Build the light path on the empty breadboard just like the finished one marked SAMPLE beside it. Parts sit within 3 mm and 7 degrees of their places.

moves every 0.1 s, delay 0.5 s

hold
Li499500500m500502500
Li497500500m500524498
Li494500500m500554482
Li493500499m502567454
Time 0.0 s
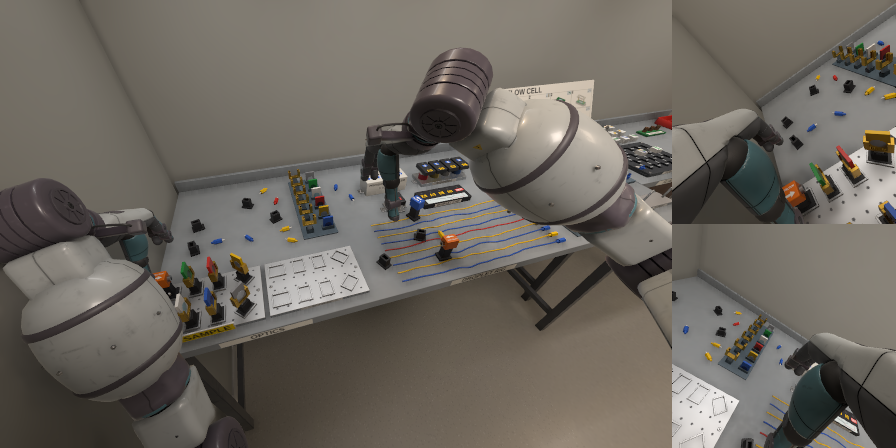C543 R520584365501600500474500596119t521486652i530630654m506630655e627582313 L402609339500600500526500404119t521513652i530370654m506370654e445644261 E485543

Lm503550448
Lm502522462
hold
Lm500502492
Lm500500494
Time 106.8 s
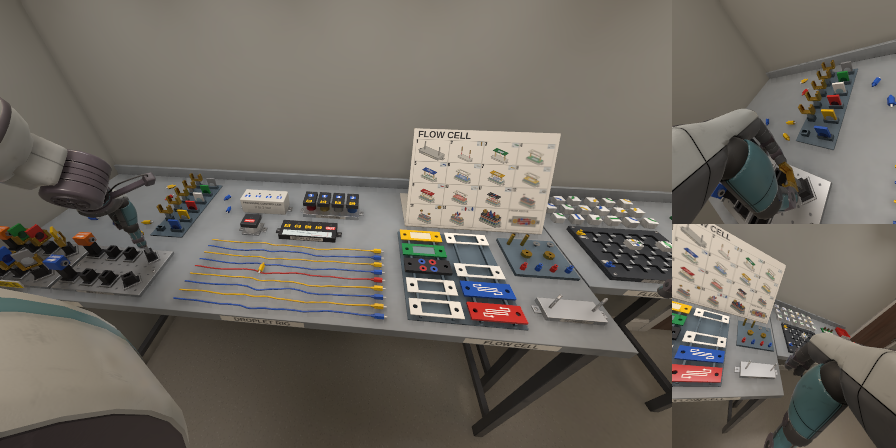C540 R616585297500600499558500581119t521486652i530630654m506630655e643583181 L369615377500600501568500427020t522470653i522414654m509444579e356472290 E536540

L500511500
L500508500
L500505500
L500503500
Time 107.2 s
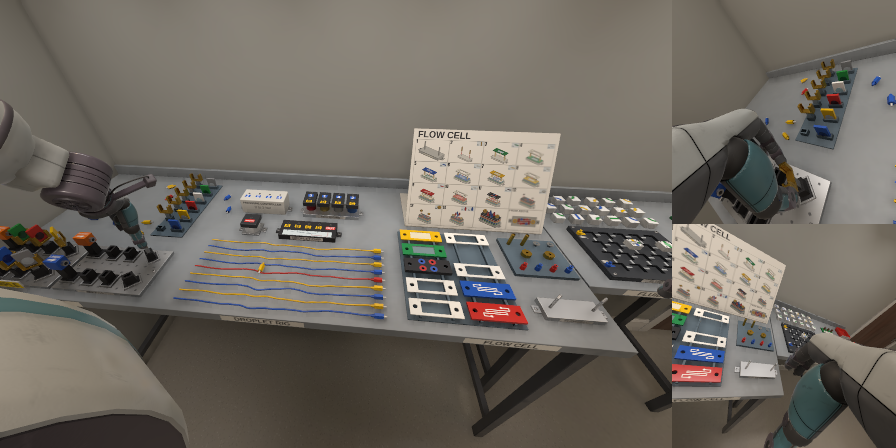C540 R616585297500600499558500581119t521486652i530630654m506630655e643583181 L369616377500600501568501427020t522470653i522414654m509444579e356473291 E536540

hold
hold
L500502500500501500500
hold
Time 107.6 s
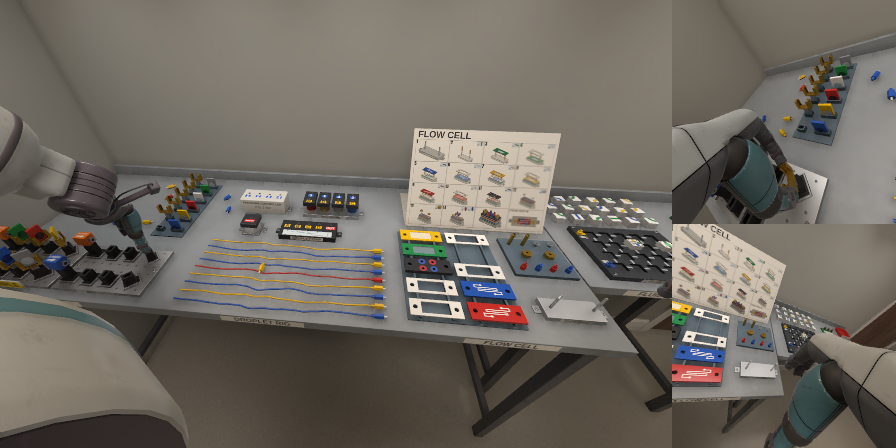C540 R616585297500600499558500581119t521486652i530630654m506630655e643583181 L369620377500600501568501427020t522470653i522414654m509444579e354477292 E536540

L501502499500500500500
hold
hold
Lt500493499i501507499
Lt500498500i500502500
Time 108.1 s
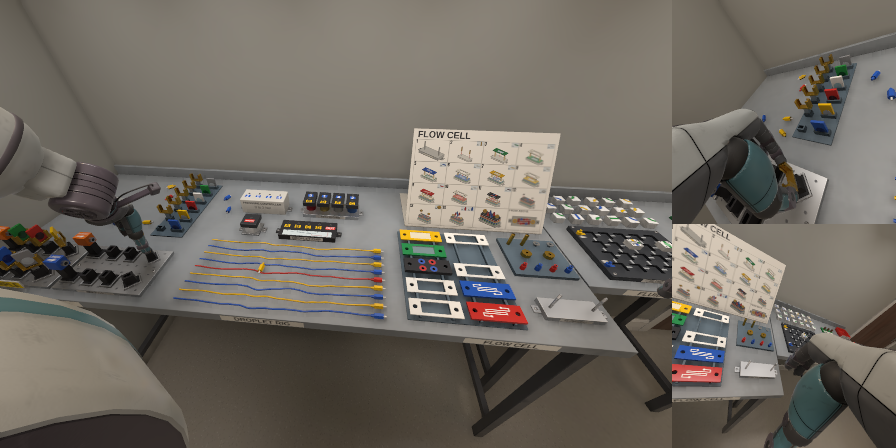C540 R616585297500600499558500581119t521486652i530630654m506630655e643583181 L369620377500600501568501427020t522470653i522414654m509444579e354477293 E536540

Lt500501500i500499500
hold
Lt500501500i500499500
Lt500501500i500499500
Lt500502500i500498500
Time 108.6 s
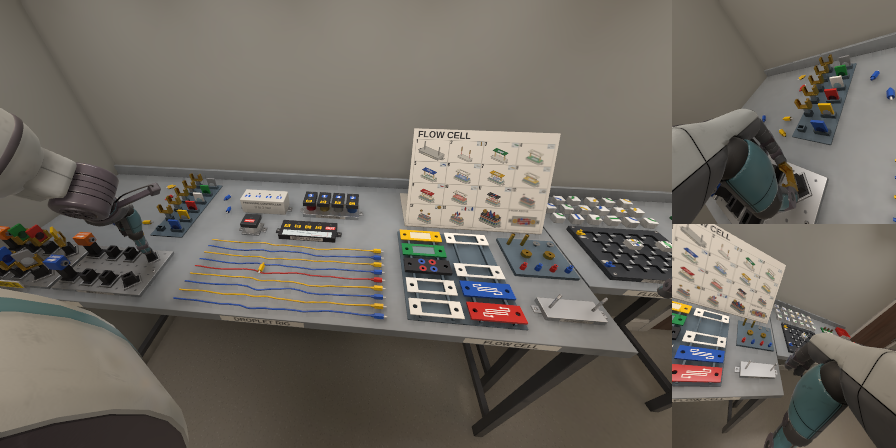C540 R616585297500600499558500581119t521486652i530630654m506630655e643583181 L369620377500600502568501427020t522470653i522414654m509444579e354477292 E536540

hold
L500499500m500501502
L500494501t500503500i499498500m500501507
L499489502t500502500m500502509
